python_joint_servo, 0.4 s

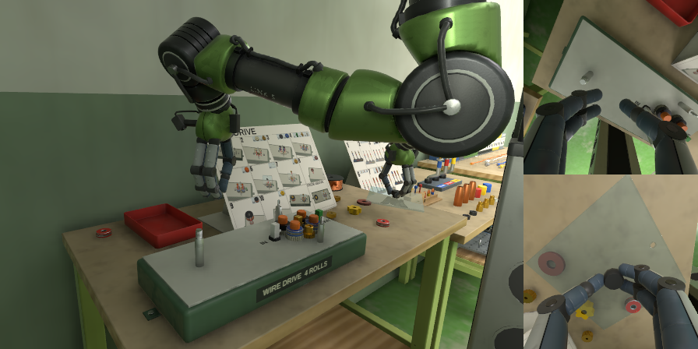R joints 72 -28 112 36 -64 114, 205 -424 75, -1 -1 -100, -96 28 0, 16, tips 0 -16 144, 12 18 146, -12 17 147. L joints 12 -19 126 41 -100 104, 349 206 193, 0 0 -100, 28 -96 0, 22, tips 0 20 146, 12 -19 146, -12 -20 147. Torso joints 828. Base. Camera -65 609 360, 59 -77 -24, -79 -62 3
right.servo_j([1.261, -0.497, 1.962, 0.627, -1.111, 1.982])
right.gripper.move(0.016)
right.move_thumb(0.000, -0.016, 0.144)
right.move_index(0.012, 0.018, 0.146)
right.move_middle(-0.012, 0.017, 0.147)
left.servo_j([0.208, -0.326, 2.195, 0.707, -1.750, 1.822])
left.gripper.move(0.022)
left.move_thumb(0.000, 0.020, 0.146)
left.move_index(0.012, -0.019, 0.146)
left.move_middle(-0.012, -0.020, 0.147)
torso.move(0.828)
base.move(0.000, 0.000, 0.000)

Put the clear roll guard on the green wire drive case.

right.servo_j([1.068, -0.458, 2.060, 0.644, -1.317, 1.937])
right.gripper.move(0.002)
right.move_thumb(0.000, -0.003, 0.139)
right.move_index(0.012, 0.008, 0.142)
right.move_middle(-0.012, 0.004, 0.142)
left.move_index(0.012, -0.019, 0.147)
